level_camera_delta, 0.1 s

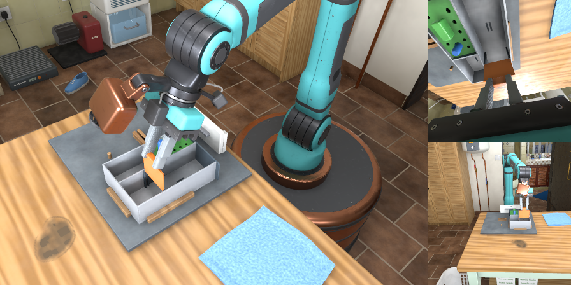R -77 529 489, -33 90 -28, 63 -1 -77, 25. Camera 659, 4 70 71, 100 -6 0

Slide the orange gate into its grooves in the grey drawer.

R500520499500500500475
